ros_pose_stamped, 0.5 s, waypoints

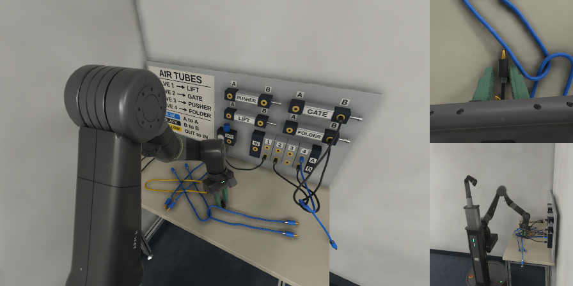R 37 -469 817, -20 10 -98, 42 91 0, 23. Base. Head -63 37. Camera -131 -80 1417, 36 -71 -60, -89 -45 0
pose: {position: {x: 0.0373, y: -0.4694, z: 0.8167}, orientation: {x: -0.214, y: -0.970, z: -0.026, w: 0.108}}
gripper: {position: 0.0235}
base: {forward: 0.0000, left: 0.0000, turn_left: 0.000}
head: {pan: -1.101, tilt: 0.648}

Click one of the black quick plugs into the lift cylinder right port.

pose: {position: {x: 0.0319, y: -0.4676, z: 0.8167}, orientation: {x: -0.213, y: -0.970, z: -0.028, w: 0.112}}
head: {pan: -1.098, tilt: 0.648}
